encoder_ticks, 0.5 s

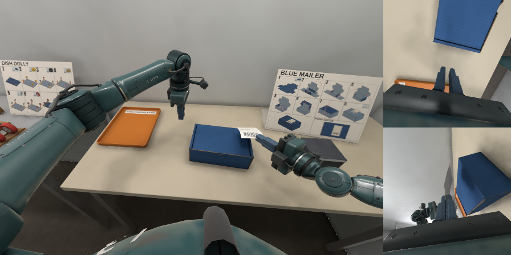R joints 76 70 -110 121 123 25 -138, 493 -174 164, 79 59 -18, -16 -8 -98, 0. L joints 81 17 -72 61 -105 100 -50, 581 119 167, -1 1 -100, -100 3 1, 10. Torso joints 399. Base. Camera 112 11 533, 73 10 -67, 14 -99 0
2913,2839,793,3423,3446,2327,479,0,2971,2242,1225,2746,858,3181,1482,10,399,0,0,2048

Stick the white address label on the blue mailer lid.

2949,2623,750,3432,3707,2520,273,0,2971,2242,1225,2747,858,3180,1482,10,399,0,0,2048
